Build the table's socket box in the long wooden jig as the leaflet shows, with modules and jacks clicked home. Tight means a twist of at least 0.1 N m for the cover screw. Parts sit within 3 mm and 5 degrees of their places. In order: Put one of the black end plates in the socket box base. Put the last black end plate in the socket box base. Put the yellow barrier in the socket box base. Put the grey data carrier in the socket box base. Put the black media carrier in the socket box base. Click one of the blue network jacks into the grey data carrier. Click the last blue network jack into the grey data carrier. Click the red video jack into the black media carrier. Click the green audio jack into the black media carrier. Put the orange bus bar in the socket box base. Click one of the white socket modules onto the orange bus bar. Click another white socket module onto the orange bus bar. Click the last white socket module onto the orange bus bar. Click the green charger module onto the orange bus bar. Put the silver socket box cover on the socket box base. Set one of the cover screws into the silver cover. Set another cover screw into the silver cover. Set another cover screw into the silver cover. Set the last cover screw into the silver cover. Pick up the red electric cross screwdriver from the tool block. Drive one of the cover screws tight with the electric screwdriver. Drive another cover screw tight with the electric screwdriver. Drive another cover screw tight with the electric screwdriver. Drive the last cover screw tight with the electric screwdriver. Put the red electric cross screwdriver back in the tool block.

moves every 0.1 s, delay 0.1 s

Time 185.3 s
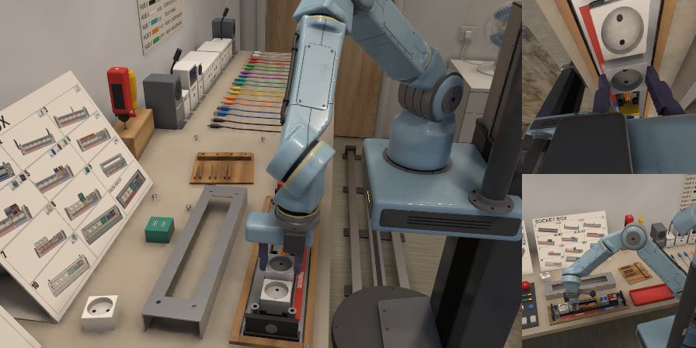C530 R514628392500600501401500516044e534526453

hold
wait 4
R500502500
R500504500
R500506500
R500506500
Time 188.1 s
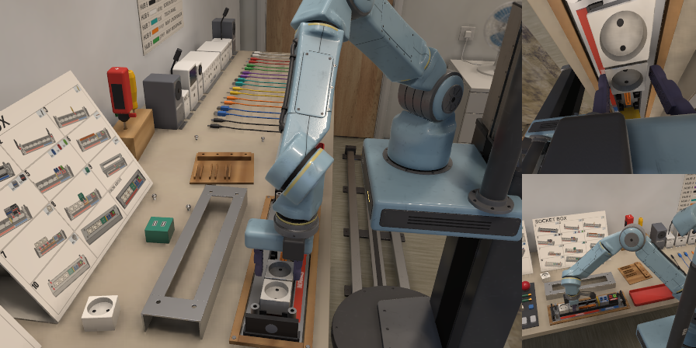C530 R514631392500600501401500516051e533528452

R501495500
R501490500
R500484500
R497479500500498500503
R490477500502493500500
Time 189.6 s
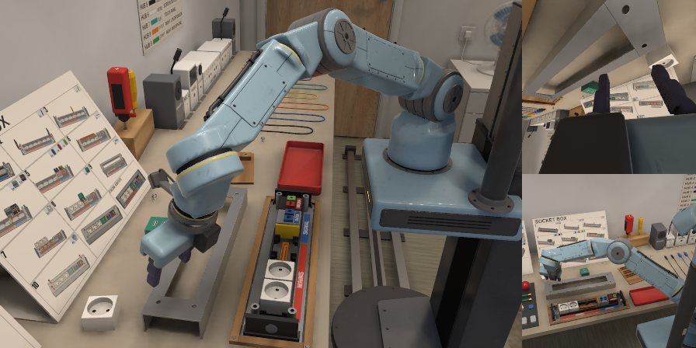C530 R466619387472594518448501414054e526548443

R442514490503460512500
R453516491501467510500
R470515494500479507500
R486511496499489504500
R495507497499495502500
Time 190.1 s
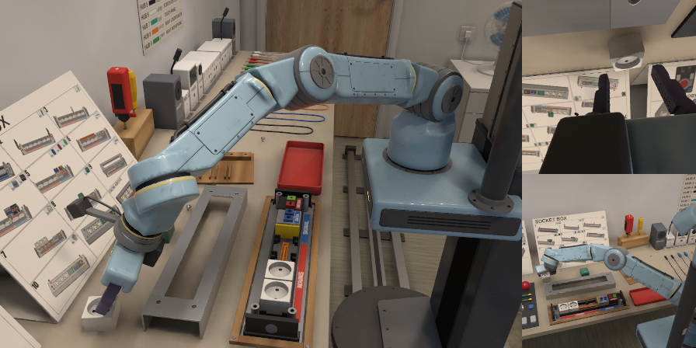C530 R442627383451587500503501400054e519563444

R498504499
R500502499
hold
hold
hold
hold
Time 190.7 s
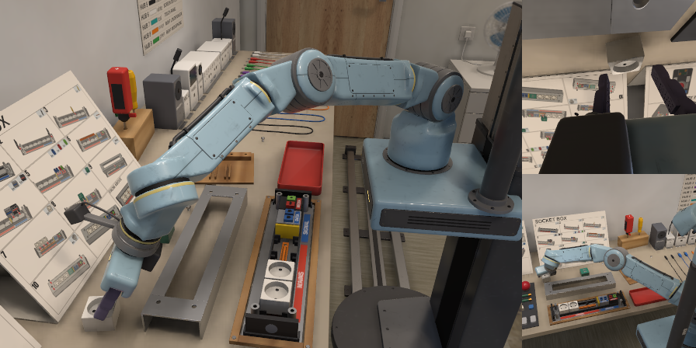C530 R441628382450587498506501400054e518564444

R500506500
R500512500
R500514500
R500511500
R500508500
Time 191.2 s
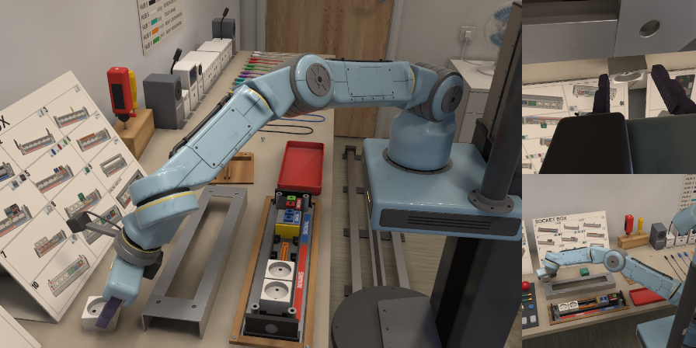C530 R441633382450587498506501400054e518566444

R500506499
R500503498
R500501498
hold
hold
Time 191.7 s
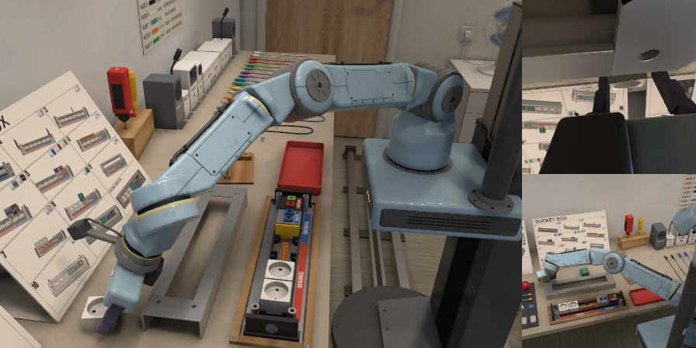C530 R441635381450587498506501400054e518568443

R500500500500500500460
R500500500500500500460
R500500500500500500460
R500500500500500500460
R500500500500500500490
R500500500500500500490
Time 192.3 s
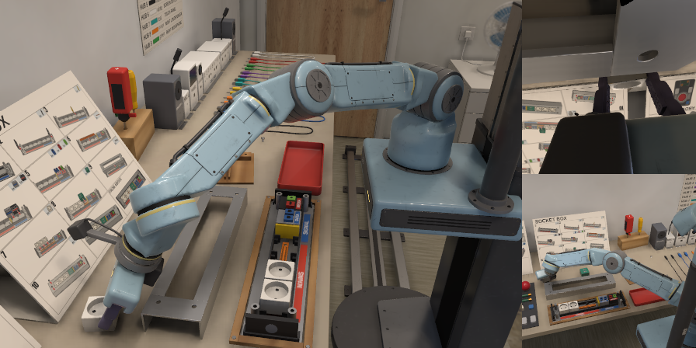C530 R441635381450587498506501400044e518568443

R500500500500500500490
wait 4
R500497500
R500492500
R502483501500501500500
R506475502500504500500
R518468506500513500500e508470503
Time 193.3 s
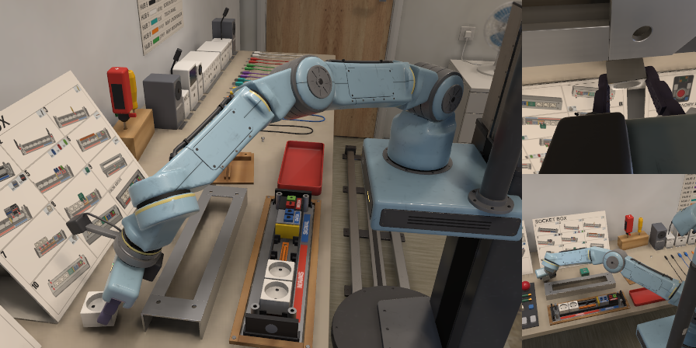C530 R442631382450587498505501400044e518566443

R531464509500522500500
R542466513500530500500
R550472515500536500500
R554479516501538500500
R557483516501539499500
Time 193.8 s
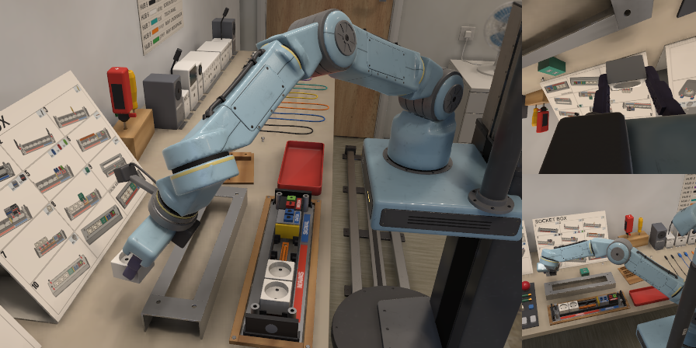C530 R459614387454587519462500408044e527546442

R559487516501540499500
R559490516500541499500
R560493515500541499500
R561496515501542499500e512485503
R559501514501540499500e507487506
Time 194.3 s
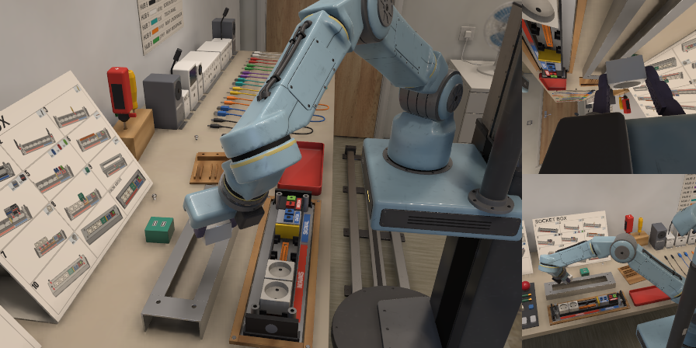C530 R491607396479587545409500459044e539533440

R555507513501537499500
R539515509501527500500
R521523504500515500500
R509528501500506499500
R503528500
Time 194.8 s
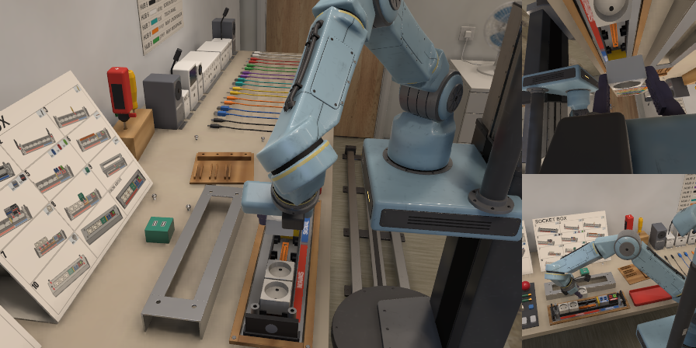C530 R515613402506586550401499514044e541529442

R500526499
R500523500
R500519500
R500513500
R500507500
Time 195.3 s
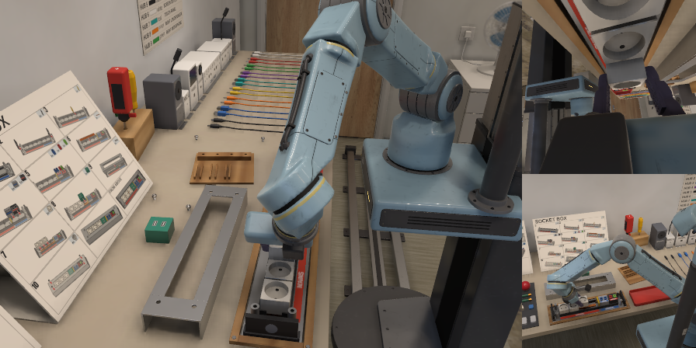C530 R515626402508586550401500515044e538536439

R500503500
hold
hold
R500500500
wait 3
R500501500
R500502500
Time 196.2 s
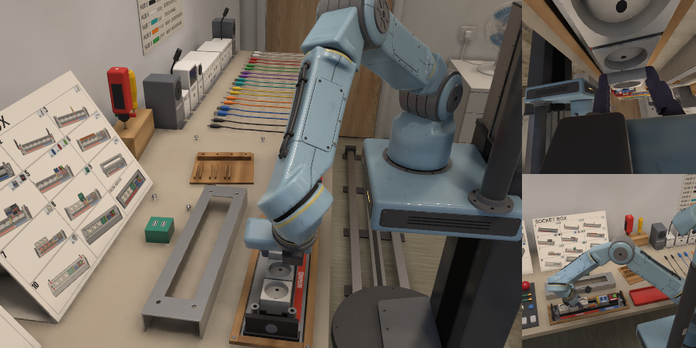C530 R515628402508586550401500515044e537537439

R500504501
R500505501
R500506501500501500500
R500507501
R500508501500500500500
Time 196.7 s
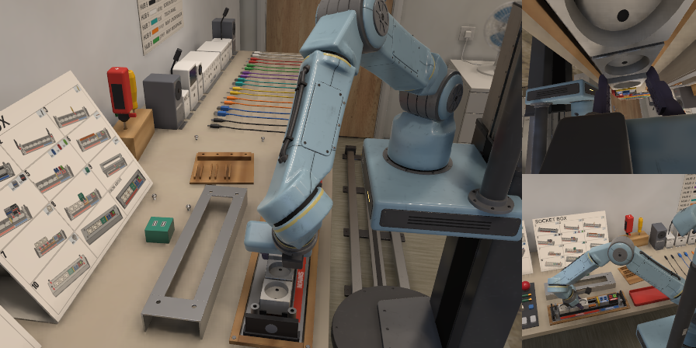C530 R515630402508586550401500516044e537538438

R500509501
R500511502
R500510502
hold
R500507501
R500505501
R500503500
R500501500
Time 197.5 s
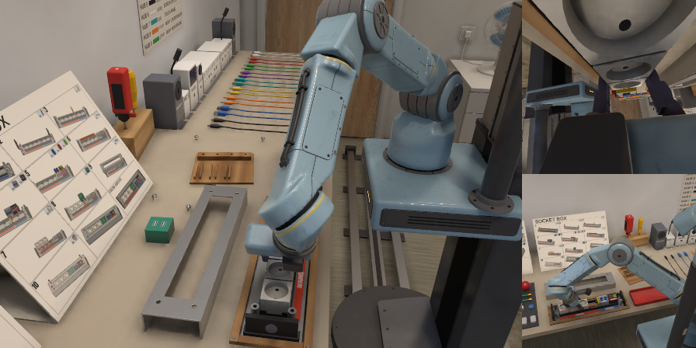C530 R515631402507586550401499516044e537539438

R500500500
hold
hold
R500501500500500499510
R500501500500500499507
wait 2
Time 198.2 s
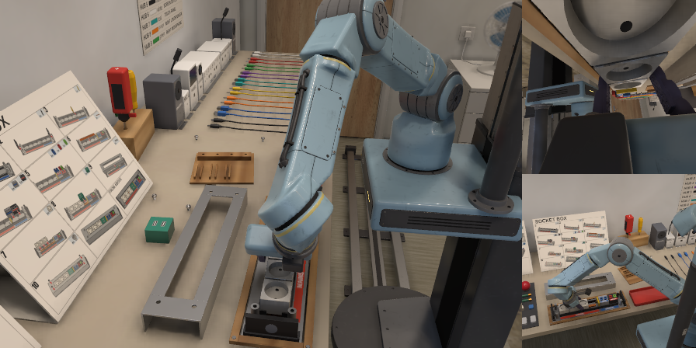C530 R515631402508586551401499516051e537539438

hold
R500500500
R501499500
R501496500
R500492500
R500486500
R500481500
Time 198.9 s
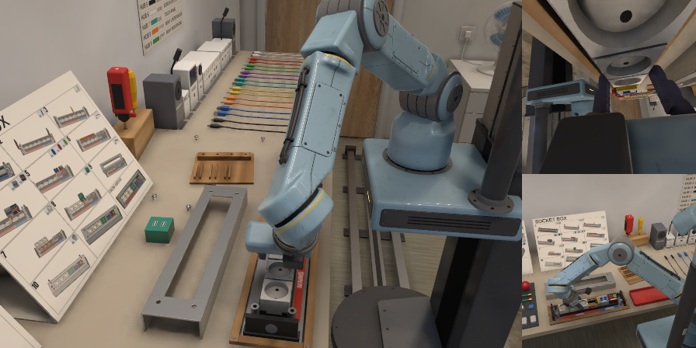C530 R516629402508586550401500516051e537538438

R500478500
R498479501499500500503
R490481505497500500500
R478484510495499501500
R464491517491499502500
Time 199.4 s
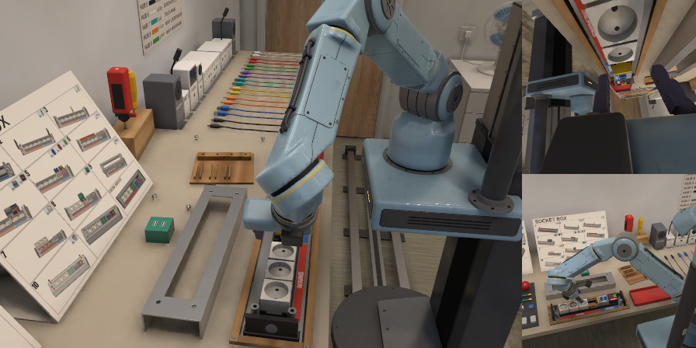C530 R514618403508587548401500515054e539531442

R455497521488498502500
R450500524487498501500e476497534
R450502523487499501500e476500534
R450505524487499502500e477503533
R451507523487498502500
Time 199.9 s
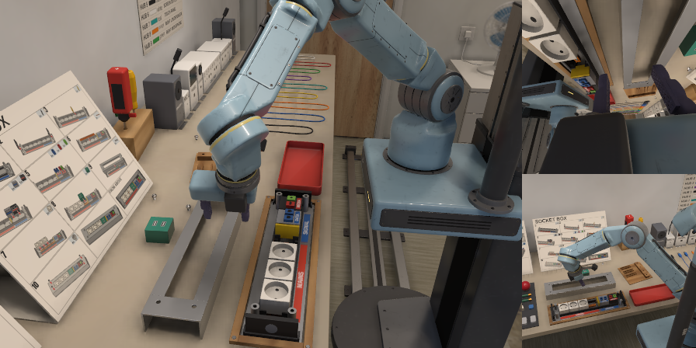C530 R490616414504596529401501513054e529528458

R451510523487498502500
R453514522487499502500
R458517519489499501500
R465519516491499501500
R479518509494499501500
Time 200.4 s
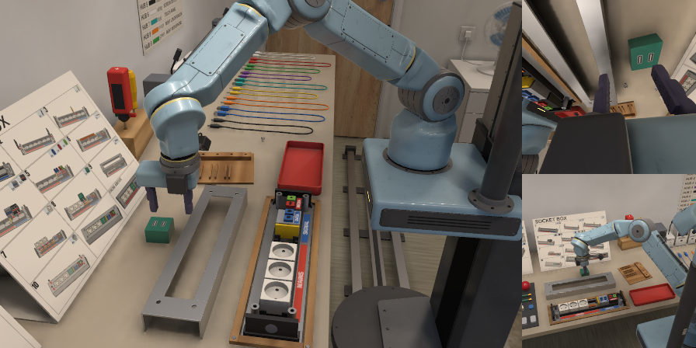C530 R464623426501600506400501510054e516535474

R491513505
R497508501499500500500
hold
R500501500
hold
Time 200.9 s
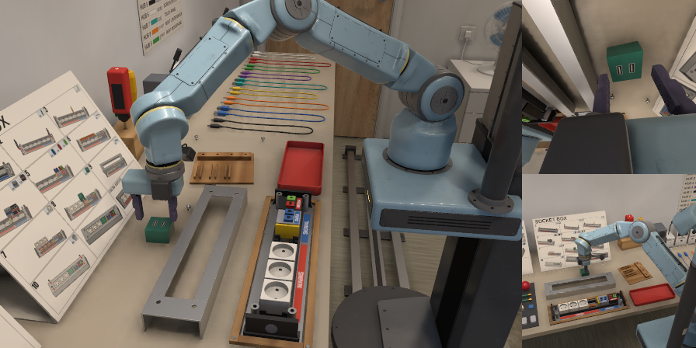C530 R458629429501600501400501509054e512540477

hold
hold
hold
R500508500
R501515500
R500515500
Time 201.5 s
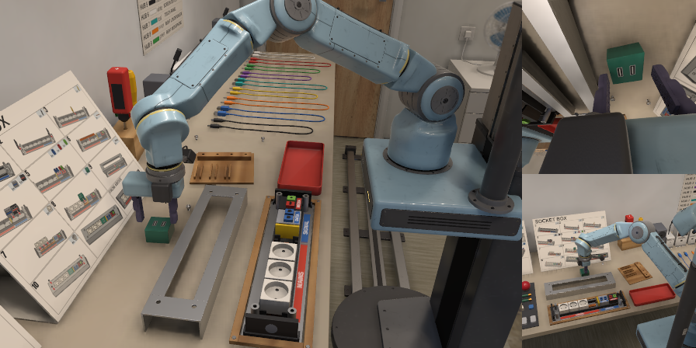C530 R458631429501600501400501509054e512541477

R500509500
R499505500
R498502500
hold
hold
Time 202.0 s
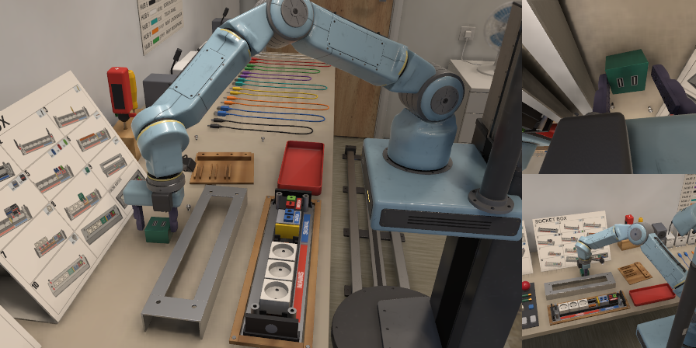C530 R458635429501600501400501509054e511544477

R500500500500500500460
R500500500500500500460
R500500500500500500460
R500500500500500500490
R500500500500500500490
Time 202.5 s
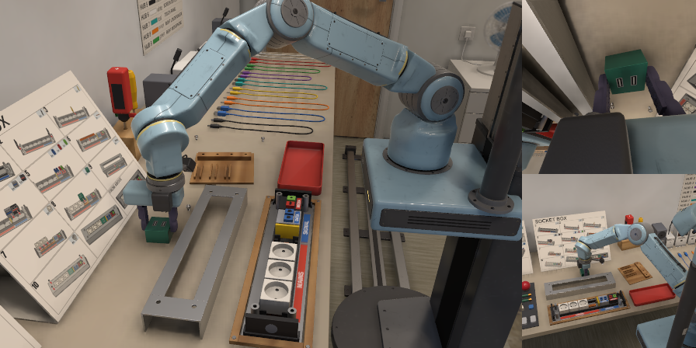C530 R458635429501600501400501509044e511544477

R500500500500500500490
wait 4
R500496500
R500492500
R500485500
R501479500
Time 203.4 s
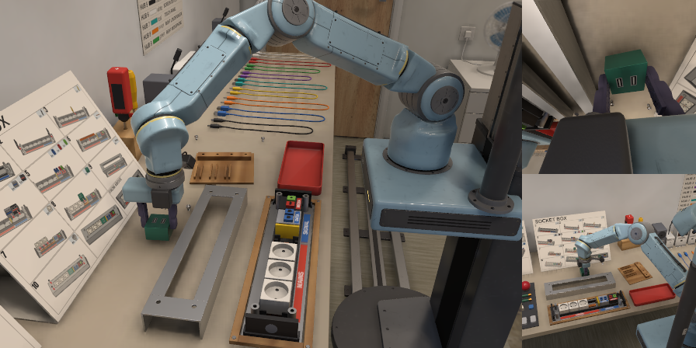C530 R457633429501600501400501509044e511543477

R507473498
R517469496500501500500
R533470493
R547475490500501500500e525464505
R555481488500502500500e527466503
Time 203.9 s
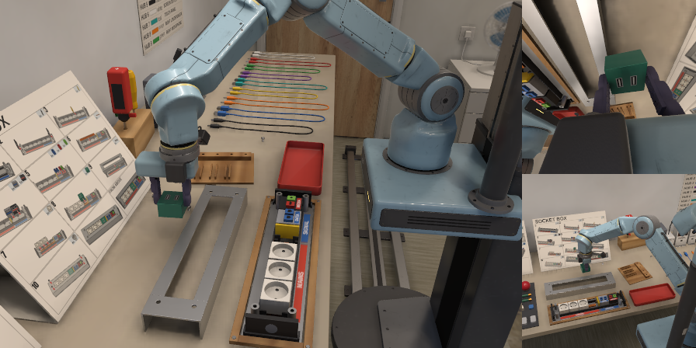C530 R468618427500600500400500510044e518531478

R557487488500502500500
R558492487500502500500
R559496488
R558502488500502499500
R556508488
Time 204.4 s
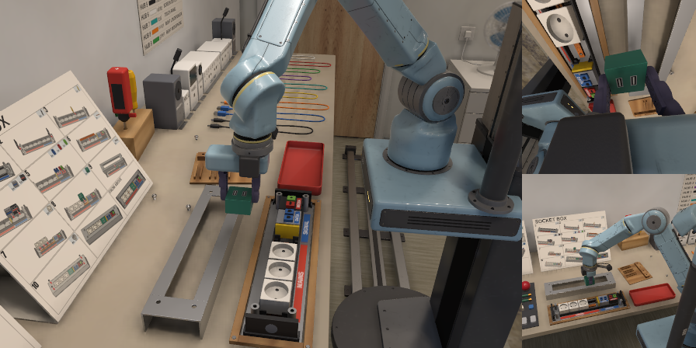C530 R500612420500600500401500513044e534514477

R545516490501501500500
R530522493500501500500
R515525497
R505524500
R500519500
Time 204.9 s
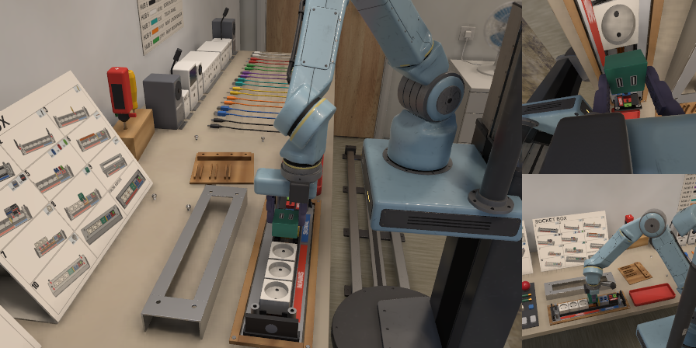C530 R518623416500600500401500516044e539512470

R500513499
R499508500
R499504501
R500501500
hold
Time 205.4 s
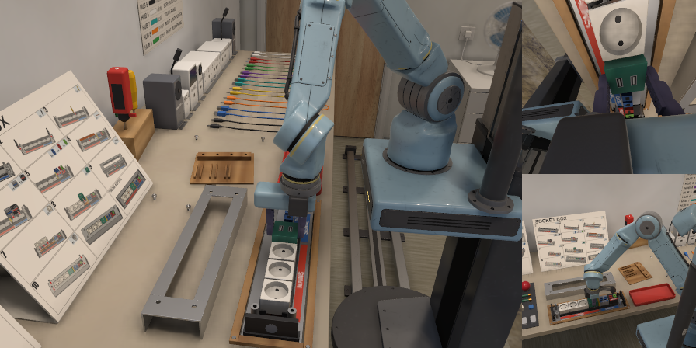C530 R517628416500600500401500516044e536516467

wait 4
R500501500
R500502499
R500504499
R500505500
R500506501
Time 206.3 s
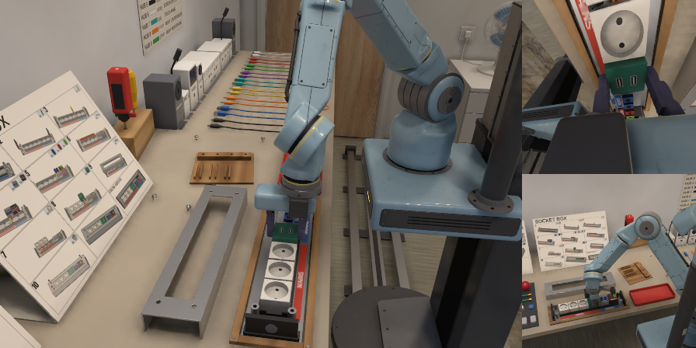C530 R518629416500600500401500515044e536516467

R500508500
R500508500500500500500
R500509500
R500511500
R500510500
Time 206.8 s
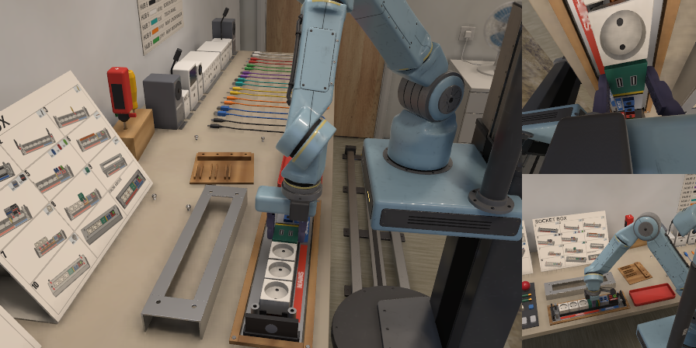C530 R518631416499600500401499516044e536517465

hold
R500507500
R500504500
R500502500
R500501500
R500500500
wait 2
R500501500500500499510
